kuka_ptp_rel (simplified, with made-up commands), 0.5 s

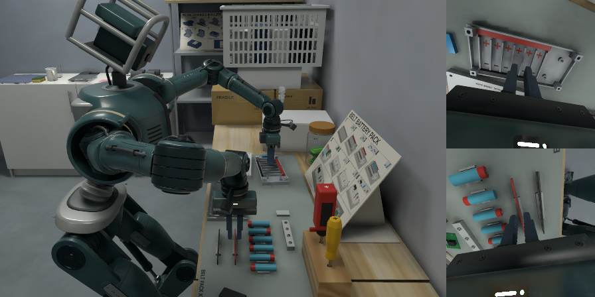R joints 110 49 -124 127 -90 68 -16, 351 -189 57, 0 0 -100, -100 -1 0, 13. L joints 106 49 -123 94 100 -70 44, 487 289 57, 0 0 -100, 9 -100 0, 14. Torso joints 293. Base. Camera 355 -1007 643, -4 92 -38, 100 3 -1

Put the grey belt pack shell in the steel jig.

R: PTP_REL {A1 -0.06, A2 -0.04, A3 -0.03, A4 0.01, A5 -0.09, A6 -0.04, A7 0.07}
L: PTP_REL {A1 -2.68, A2 -1.46, A3 -1.79, A4 -1.58, A5 -0.74, A6 4.09, A7 0.27}
